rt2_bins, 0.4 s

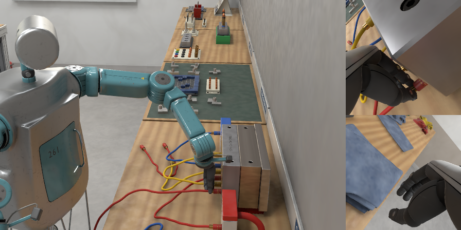R 274 -505 238, 0 0 -100, 34 -94 0, 27, tips 15 26 124, 21 68 125, 4 68 125. L 522 303 84, 11 -13 -98, 24 -96 16, 4, tips 16 -32 126, 23 -51 126, 2 -51 127. Base. Camera 859 -1085 981, -30 87 -40, 95 33 0

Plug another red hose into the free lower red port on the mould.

0 128 128 128 128 128 128 182 128 128 128 128 128 128 128 128 128 117 125 161 135 129 128 172 127 151 134 129 106 131 128 112 130 128 128 128
